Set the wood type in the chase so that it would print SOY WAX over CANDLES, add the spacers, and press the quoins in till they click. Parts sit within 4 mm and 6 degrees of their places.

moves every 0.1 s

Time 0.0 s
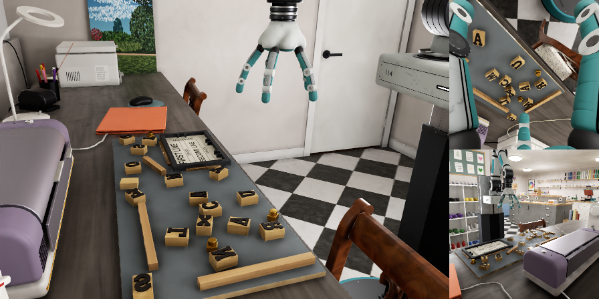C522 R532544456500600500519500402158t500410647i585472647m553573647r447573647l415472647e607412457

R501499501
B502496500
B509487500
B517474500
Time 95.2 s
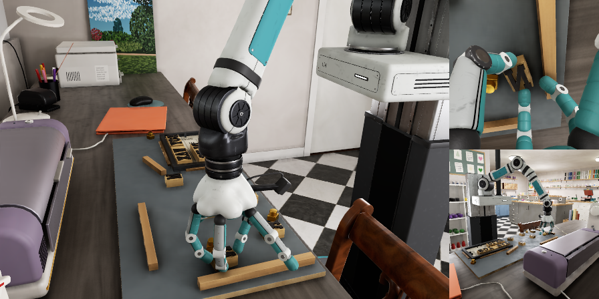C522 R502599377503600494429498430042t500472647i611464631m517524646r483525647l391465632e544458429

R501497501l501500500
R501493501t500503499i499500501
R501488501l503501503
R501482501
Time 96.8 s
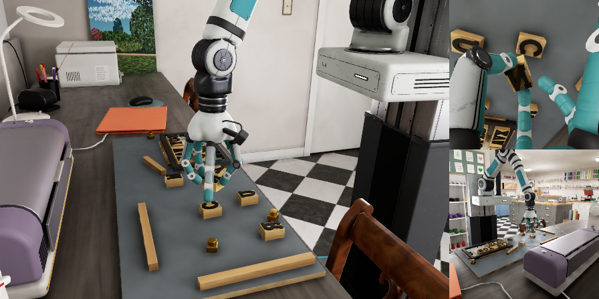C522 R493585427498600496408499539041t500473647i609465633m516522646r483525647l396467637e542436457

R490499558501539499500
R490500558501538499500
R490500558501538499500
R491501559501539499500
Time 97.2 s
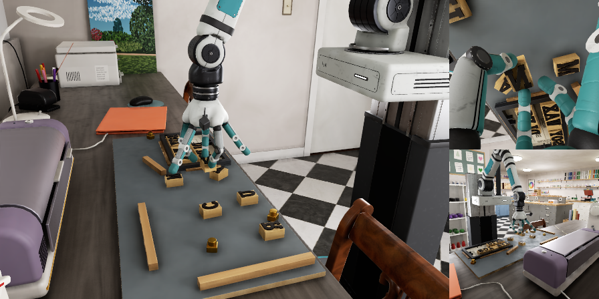C522 R489586452498600498445500583041t500473647i609465633m516522646r483525647l396467637e538435469

R491502559501539499500
R491503558501538499500
R491504558501538499500
R491504558501539499500
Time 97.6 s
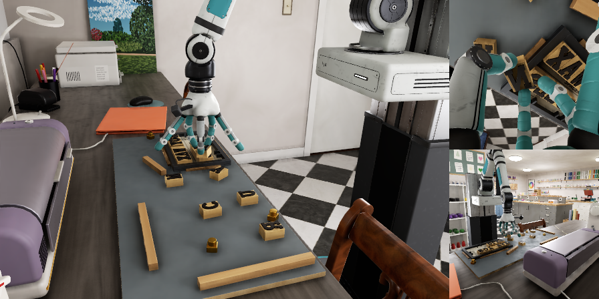C522 R485587477500600499500501600041t500473647i609465633m516522646r483525647l396467637e535436482

R490504558500539499500
R490505558500538499500
R490505558500537499500
R492504552500534500500
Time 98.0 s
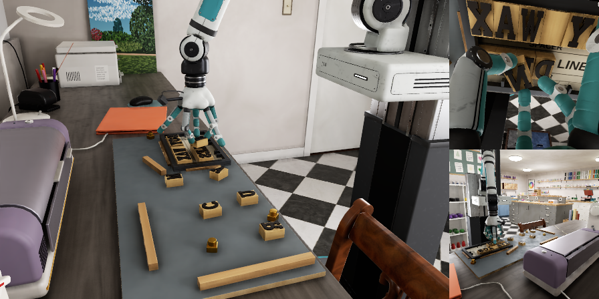C522 R480590502501600498555501583041t500473647i609465633m516522646r483525647l396467637e531439497

R493503544500530500500
R495502532500522500500
R497501521501514500500
R499500510501506500500
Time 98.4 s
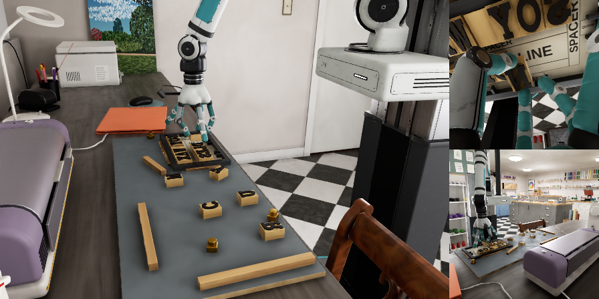C522 R478591517501600497581501559041t500473647i609465633m516522646r483525647l396467637e531442505

hold
hold
hold
hold
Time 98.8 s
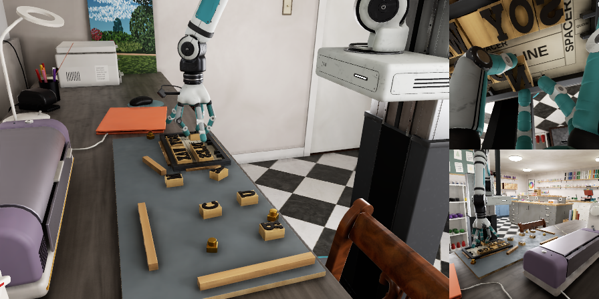C522 R478591518501600498581500558041t500473647i609465633m516522646r483525647l396467637e530442505

hold
R501499499
hold
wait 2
R500507500500501500500
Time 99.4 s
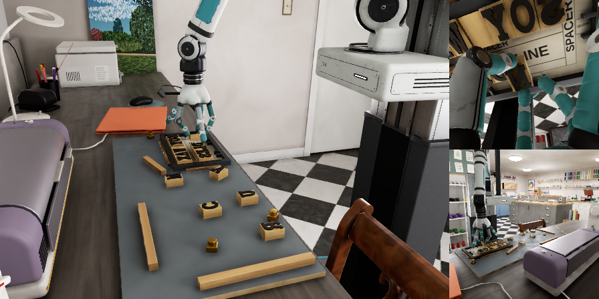C522 R478591518501600498581500559041t500473647i609465633m516522646r483525647l396467637e530442505

R499515499500502500500
R499515499
R500511499t500502499r501496499l497499497
R502506498t500501500r500499500l499499499
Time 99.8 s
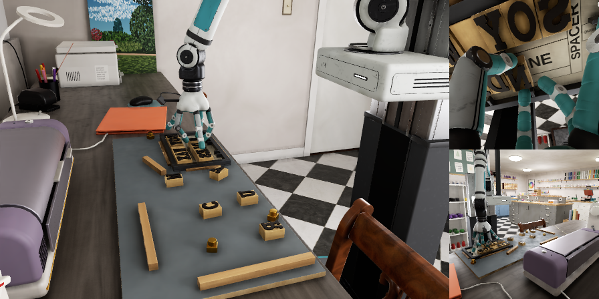C522 R477597517501600498582500557041t500473647i609465633m516522646r483525647l396467637e527447506

R502503497t500499500r500501500l499500500
R502501497m501501500r500501500
R501500499t500499500r499501500
Rt500499500m501502500r499501500
